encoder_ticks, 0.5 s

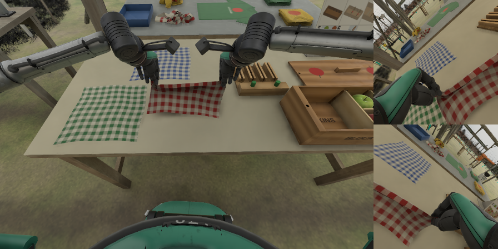R joints 103 44 -99 111 56 -70 74, 540 -97 121, 1 0 -100, 100 3 1, 0, tips 11 39 125, 17 52 126, 3 51 126, -12 47 122, -27 49 110. L joints 82 50 -75 114 49 -79 64, 534 139 119, 0 0 -100, -100 -2 0, 0, tips 13 -56 118, 21 -42 120, 4 -58 127, -12 -49 122, -28 -51 109. Torso joints 236. Base. Head 3 49. Camera 134 4 455, 55 3 -83, 5 -100 -1
3224,2548,917,3313,2682,1254,2889,0,11,39,125,17,52,126,3,51,126,-12,47,122,-27,49,110,2979,2620,1191,3346,2604,1145,2781,0,13,-56,118,21,-42,120,4,-58,127,-12,-49,122,-28,-51,109,236,0,0,2048,2081,2601

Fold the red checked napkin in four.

3254,2535,950,3278,2736,1227,2840,1,17,65,115,19,36,120,4,44,122,-12,48,122,-27,49,110,3017,2600,1220,3312,2650,1114,2744,0,19,-71,108,20,-37,118,5,-45,120,-12,-49,122,-28,-51,109,236,0,0,2048,2081,2601
